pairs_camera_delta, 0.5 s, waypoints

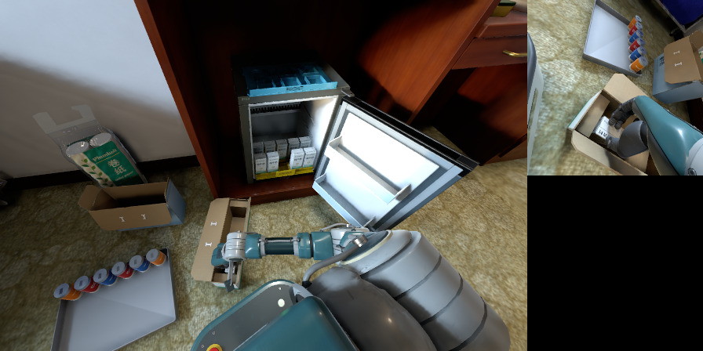R -132 348 735, 25 57 78, -97 9 25, 18, tips 15 30 125, 23 63 125, 6 64 125, -10 40 66, -21 39 60. Base. Head -32 52. Camera 939, 0 -61 -79

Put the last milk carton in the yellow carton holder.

position x=-4 y=+1 z=+2 rotation rx=+0.3 ry=-4.0 rz=+3.1 grip=+14 thumb thumb_x=+1 thumb_y=-5 thumb_z=+0 index index_x=+1 index_y=+13 index_z=+1 middle middle_x=+0 middle_y=+5 middle_z=+0 ring ring_x=+0 ring_y=+0 ring_z=+0 little little_x=+0 little_y=+0 little_z=+0 | head pan=+0.1 tilt=+0.0
